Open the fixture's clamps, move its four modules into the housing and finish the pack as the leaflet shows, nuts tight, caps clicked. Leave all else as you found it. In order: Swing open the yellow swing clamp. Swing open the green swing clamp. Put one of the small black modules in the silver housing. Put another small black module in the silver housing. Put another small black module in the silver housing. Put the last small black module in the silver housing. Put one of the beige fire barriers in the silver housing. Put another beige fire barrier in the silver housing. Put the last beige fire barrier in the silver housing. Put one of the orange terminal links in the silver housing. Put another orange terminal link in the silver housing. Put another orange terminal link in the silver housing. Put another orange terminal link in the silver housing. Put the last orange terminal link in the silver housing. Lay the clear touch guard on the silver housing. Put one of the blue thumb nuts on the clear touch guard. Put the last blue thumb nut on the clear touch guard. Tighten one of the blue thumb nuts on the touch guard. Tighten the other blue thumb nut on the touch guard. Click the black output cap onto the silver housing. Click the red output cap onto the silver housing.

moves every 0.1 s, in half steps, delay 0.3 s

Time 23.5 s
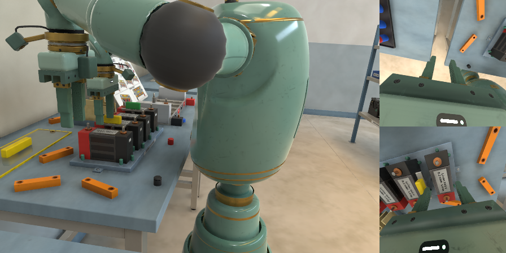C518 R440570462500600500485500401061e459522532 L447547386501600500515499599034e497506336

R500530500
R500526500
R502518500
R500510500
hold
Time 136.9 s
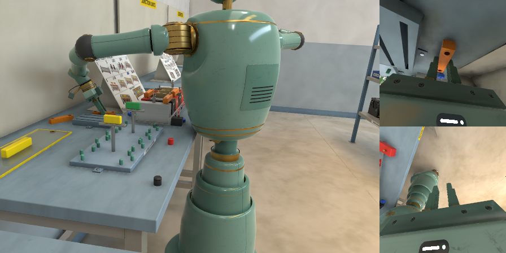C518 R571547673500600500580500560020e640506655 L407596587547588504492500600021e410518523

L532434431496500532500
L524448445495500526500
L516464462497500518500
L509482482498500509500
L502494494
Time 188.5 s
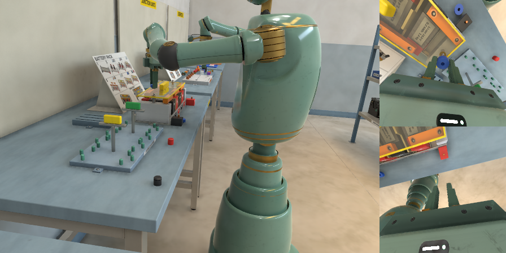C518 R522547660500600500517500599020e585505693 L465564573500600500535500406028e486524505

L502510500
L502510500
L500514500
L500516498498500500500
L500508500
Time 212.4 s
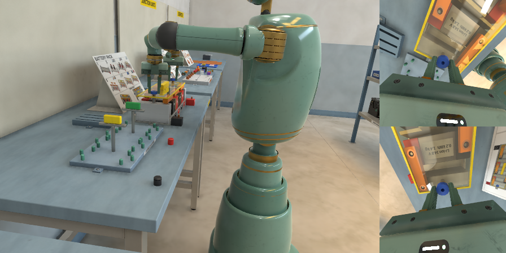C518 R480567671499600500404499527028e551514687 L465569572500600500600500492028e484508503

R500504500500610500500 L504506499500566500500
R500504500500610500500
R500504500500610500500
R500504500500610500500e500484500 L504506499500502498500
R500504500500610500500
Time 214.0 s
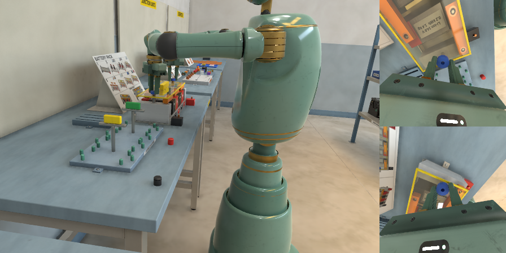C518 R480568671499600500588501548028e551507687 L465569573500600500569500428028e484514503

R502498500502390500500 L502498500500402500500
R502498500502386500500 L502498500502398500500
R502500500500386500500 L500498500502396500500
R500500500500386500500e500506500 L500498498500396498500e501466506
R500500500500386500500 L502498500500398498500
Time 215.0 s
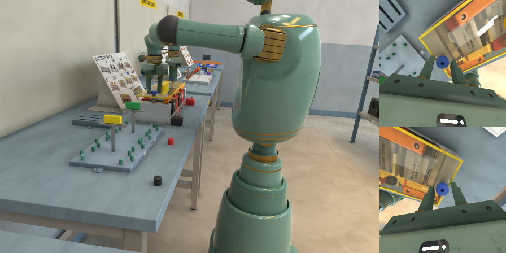C518 R480568671499600500435499576040e551512687 L465569572500600500569500573039e485500504

R500498500500386500500 L500500500502442500500
R502500498500386500500 L500498500502482500500
R502500498500386500500 L500498500500498500500
R500500500500386500500e502506500
R500500500500386500500 L502500500
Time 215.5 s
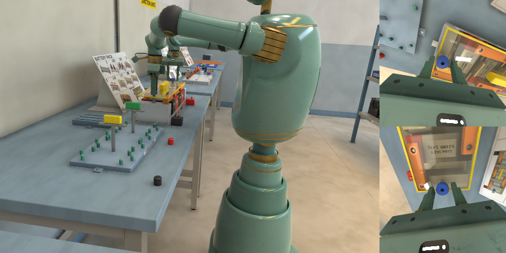C518 R480568671499600500403499476040e551516687 L465569573499600501500499600039e486494505

R502498498500394500477 L502500498500500500477
R502498498500434500500
hold
hold
R500500500500508502500 L502498500500508500500
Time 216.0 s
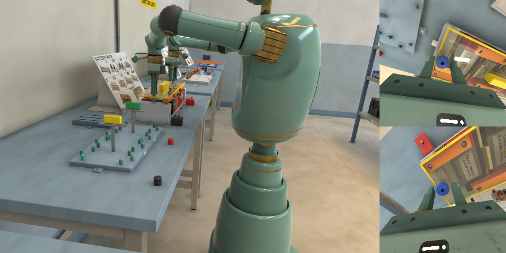C518 R480568671499600500470499405029e551518686 L465569572499600501500499600028e486494505

R500500500500546502500 L502498500500546500500
R500500500500588500500 L502500500500588500500e495522495
R500500500500606500500 L502500500498606500500
R500500500500610502500 L502500500498608500500
R500500500500610502500 L502500500498610500500
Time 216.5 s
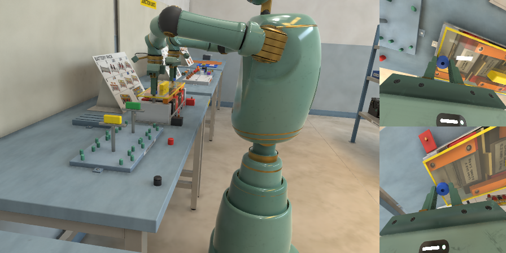C518 R480568671499600500451499413029e551517686 L465569572499600501524500597028e485497504

R500500500500610500500 L502500500498610500500
R500500500500610500500 L502500500498610500500
R500500500500610502500 L502500500498610500500
R500500500500610502500 L502500500500610500500
R500500500500608500500e498482500 L502500498500610500500
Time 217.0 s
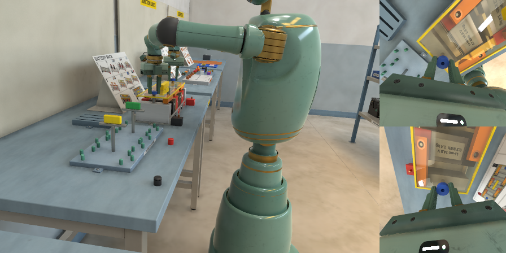C518 R480568671499600500400499509029e551515687 L465569573500600500598500518028e484506503

R500500500500608500500 L502500498500608500500
R500500500502610502500 L502500498500608500500
R502500500502608500500 L502500498498610502500
R502500500500608500500 L502500498498610502500
R500500500500608502500 L502500498500610500500
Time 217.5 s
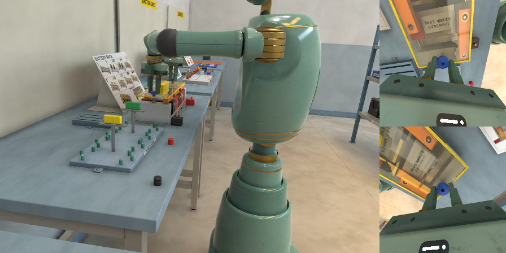C518 R480568671499600500449499586029e551511687 L465569573501600500573499432028e484514503

R500500500502608500500 L502500498500610500500
R502500500502610500500 L502500498500610500500
R502500500502610500500 L502500498500608500500
R502500500502608500500 L502500498500608500500
R502500500502608500500e498484498 L502502498498610500500
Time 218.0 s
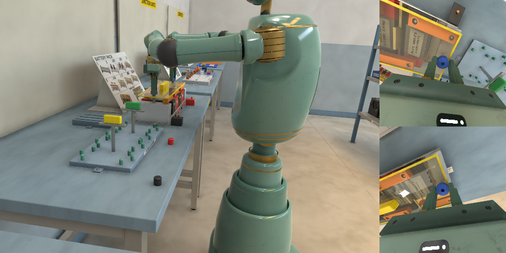C518 R480568671500600500548500588029e551508687 L465569573500600499477499403028e485522504

R502500500502608500500 L502502498498610500500
R500500500502602500500 L502502498500602500500
R500500500500562500500 L501502496500562500500
R500500500500520500500 L501502496498522500500
hold
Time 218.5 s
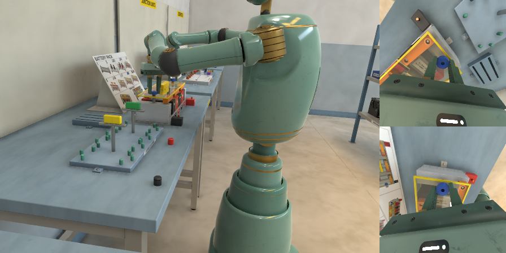C518 R480568671499600500600501503029e550505686 L465569573499600500405499470028e487529505

hold
L500500500500500500500
hold
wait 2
R500500500500500500514 L502500498500500500515
R502500500500500500511 L502500498500500500512
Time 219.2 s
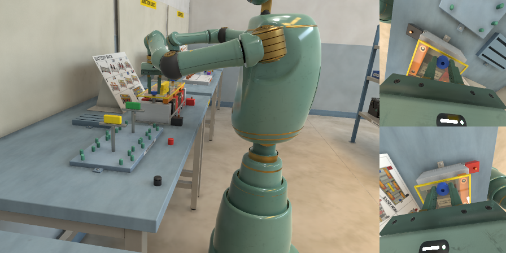C518 R480568671499600500599501485029e550505686 L465569573499600500401499488028e487530506

hold
R502498498 L502498500498498502500
R502498498500498500500 L500498500498496502500
R500498500500462500500 L500500500500462500500
R500498500500418500500 L502500500502418500500
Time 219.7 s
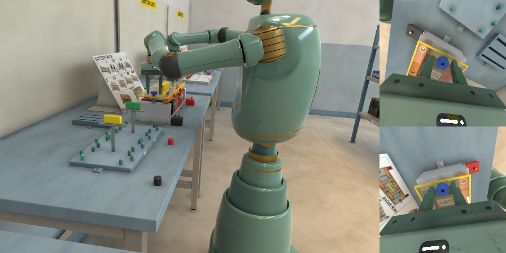C518 R480568671499600500599501485040e551505686 L465569573499600499401499488040e487530506

R502500500500396500500 L502498500502396500500
R502500500500392500500 L500498500502392500500
R500498500500392500500 L500498498500392500500
R500498500500392500500 L500498498500392500500
R502500500500392500500 L500498500502392500500
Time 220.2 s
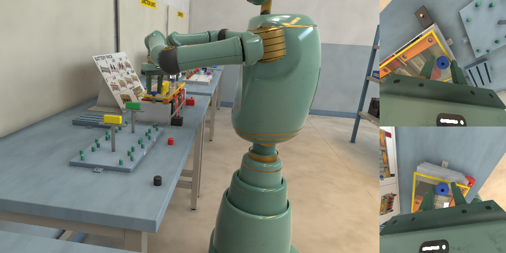C518 R480568671499600500584500554040e551507687 L465569573499600500434499425040e486524504

R502500500500392500500 L502498500502392500500
R500500498498392500500 L502498500502392500500
R500500498498392500500e500506500 L500498500502392500500
R502498500500392500500 L500498500502392498500
R502498500500392502500 L502498500500392498500
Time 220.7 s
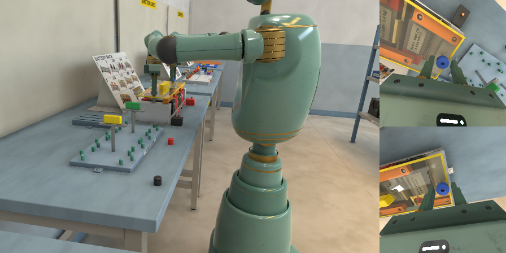C518 R480568671499600500495500600040e551511687 L465569573499600500532500405040e484516503

R502500500500392502500 L502498500500392500500
R502500500500390500500 L502498502502392500500
R500498500500390500500 L500498500502392500500
R500498498500392500500 L500498500502392500500
R502500500500392500500 L502498500502392500500
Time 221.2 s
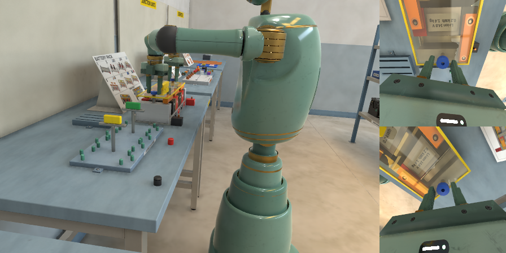C518 R480568671499600499411499546040e551514687 L465569573499600500598501480040e484508503

R502500500500392500500 L502498500502392498500
R500498500500392500500 L500498500502392498500
R500498500498392500500e498504498 L500500500500392498500
R500500500498392502500 L502498500500392500500
R502500500500394502477 L502498500502394500477
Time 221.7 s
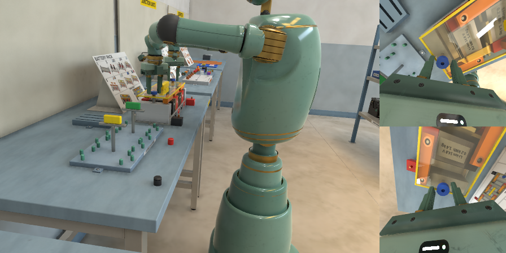C518 R480568671500600500416500446040e551517686 L465569573499600501566500575040e485500504

R502498498500428500500 L502498500502430500500
R500498498500474500500 L502498502502474500500
R500498498500496500500
R502498498500504500500 L502498502500504500500
R502498498500538500500 L502500502500538500500
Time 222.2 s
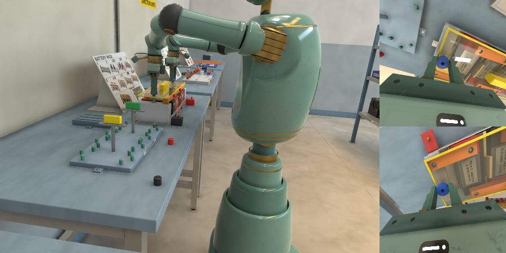C518 R480568671500600500474500403028e551519686 L465569572499600500498500600029e486493506

R502498498500582500500 L502500502500582500500
R500498498500604500500 L502500502500606500500
R500498498500610500500 L502500500500612500500
R502498500500610500500 L502500500498612500500
R502498500502610500500 L502500500498612500500
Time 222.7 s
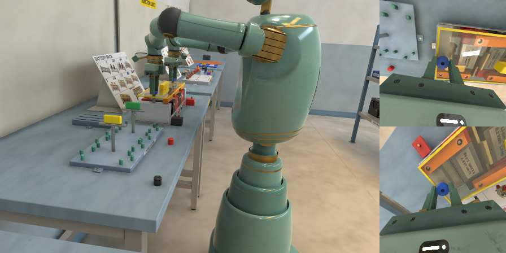C518 R480568671500600499430499428028e551518686 L465569573499600500547500588029e485498504

R502498500502608500500 L502500500498610502500
R502498500500608500500 L502500500498610502500
R502498500500608498500 L502500500498610502500
R502498500500608498500 L502500498500610502500
R502498500500608498500 L500500498500610502500
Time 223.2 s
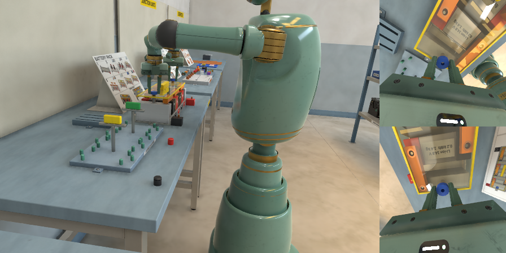C518 R480568671499600499403499525028e552515687 L465569573500600500600500503029e484507503

R502498500500610498500e498482500 L500500498498610502500
R502498500500610498500 L500500498498610502500
R502498500500608498500 L500500498500608502500
R502498500500608498500 L500500498500608502500
R502498500500608498500 L500500498498608502500
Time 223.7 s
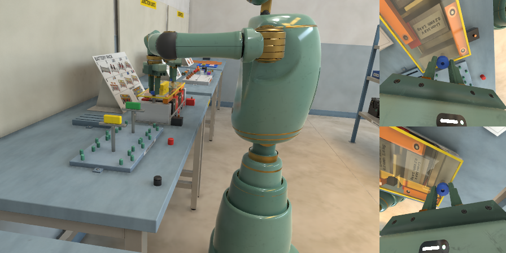C518 R480568671498600500474500596028e551511687 L465569573500600500552500414029e484516503

R502498500500608498500 L500500498500608502500
R502498500500608500500 L500500498500608502500
R502498498500608500500 L500502498498610502500
R502498498500608498500 L500502498498610502500
R502498498500608500500e498482498 L500502500498608502500
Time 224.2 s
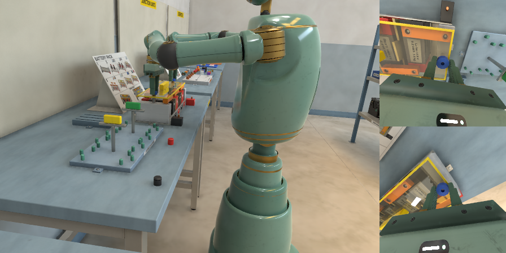C518 R480568671499600500570501572028e551508687 L465569573500600500452500412028e485523504

R502498498500606500500 L500502500498604502500
R502498498500572498500 L500502500500570502500
R502498498500528500500 L500502500500528502500
hold
hold
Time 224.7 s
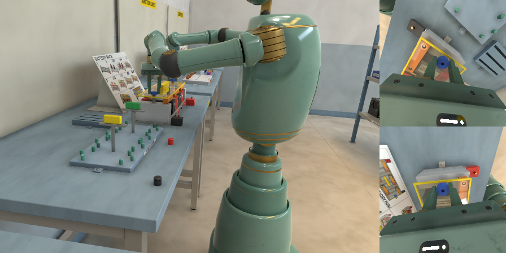C518 R480568671499600500599501488028e551505686 L465569573499600500401499485029e487530505

L500500500500500500500
hold
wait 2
R502498498500498498514 L502500500500498500515
R502498498500498498512 L502500500500498500511
hold
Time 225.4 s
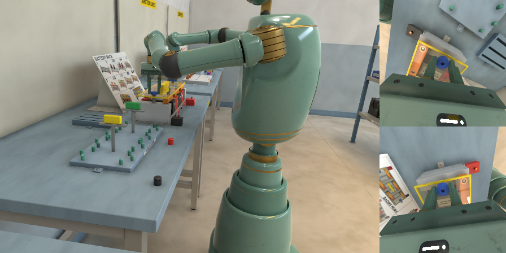C518 R480568671499600500599501485028e551505687 L465569573500600500401500489029e487530505

R502500500500500500500 L502498500500498502500
hold
R500498500500470500500 L502500500500470500500
R500498500500426500500 L502500500500426500500
R500500500500400500500 L500498500500400500500
